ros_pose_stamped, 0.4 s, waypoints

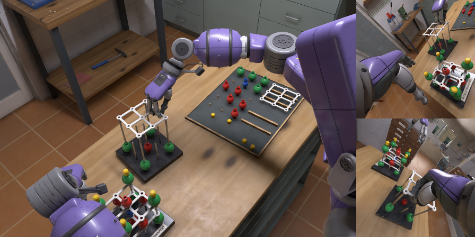R 613 -252 208, 7 9 -99, 47 87 12, 2, tips 16 38 124, 25 54 126, 7 55 125, -10 43 55. L 645 132 277, 0 0 -100, -62 79 0, 96, tips 15 12 123, 21 -106 124, 4 -106 125, -13 -107 122. Base. Camera 246 419 978, 28 -63 -73, -93 -35 -6
right_pose: {position: {x: 0.6126, y: -0.2517, z: 0.2080}, orientation: {x: 0.245, y: 0.968, z: 0.055, w: 0.023}}
right_gripper: {position: 0.0015}
right_thumb: {thumb_x: 0.0158, thumb_y: 0.0379, thumb_z: 0.1239}
right_index: {index_x: 0.0246, index_y: 0.0541, index_z: 0.1256}
right_middle: {middle_x: 0.0066, middle_y: 0.0547, middle_z: 0.1250}
right_ring: {ring_x: -0.0103, ring_y: 0.0433, ring_z: 0.0554}
left_pose: {position: {x: 0.6449, y: 0.1315, z: 0.2766}, orientation: {x: -0.326, y: 0.945, z: 0.000, w: 0.000}}
left_gripper: {position: 0.0960}
left_thumb: {thumb_x: 0.0151, thumb_y: 0.0120, thumb_z: 0.1231}
left_index: {index_x: 0.0211, index_y: -0.1057, index_z: 0.1242}
left_middle: {middle_x: 0.0040, middle_y: -0.1062, middle_z: 0.1253}
left_ring: {ring_x: -0.0125, ring_y: -0.1069, ring_z: 0.1215}
base: {forward: 0.0000, left: 0.0000, turn_left: 0.000}

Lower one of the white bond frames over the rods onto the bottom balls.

right_pose: {position: {x: 0.6127, y: -0.2514, z: 0.1562}, orientation: {x: 0.246, y: 0.967, z: 0.057, w: 0.024}}
right_gripper: {position: 0.0000}
right_thumb: {thumb_x: 0.0191, thumb_y: 0.0580, thumb_z: 0.1158}
right_index: {index_x: 0.0211, index_y: 0.0432, index_z: 0.1205}
right_middle: {middle_x: 0.0059, middle_y: 0.0447, middle_z: 0.1201}
right_ring: {ring_x: -0.0103, ring_y: 0.0434, ring_z: 0.0553}
left_pose: {position: {x: 0.6448, y: 0.1319, z: 0.2766}, orientation: {x: -0.326, y: 0.945, z: 0.000, w: 0.000}}
